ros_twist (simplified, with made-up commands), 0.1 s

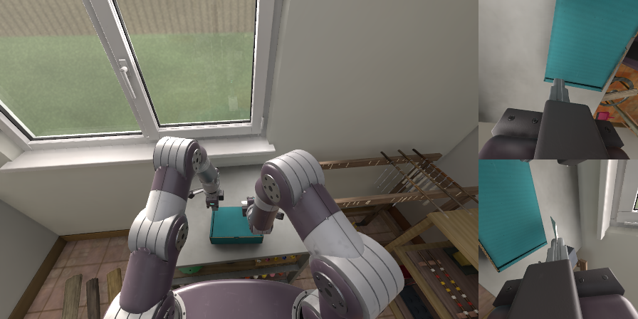R 449 -52 186, 73 6 -68, 67 6 74, 0. L 470 111 118, -1 0 -100, -100 -4 1, 0. Base. Camera 25 0 853, 72 0 -69, 0 -100 0

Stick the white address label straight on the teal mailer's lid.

right_twist: {linear: {x: -0.066, y: 0.154, z: 0.004}, angular: {x: 0.03, y: 0.10, z: -0.11}}
right_gripper: {position: 0.000}
left_twist: {linear: {x: 0.000, y: 0.000, z: 0.000}, angular: {x: 0.00, y: 0.00, z: 0.00}}
left_gripper: {position: 0.000}
cmd_vel: {linear: {x: 0.000, y: 0.000}, angular: {z: 0.00}}
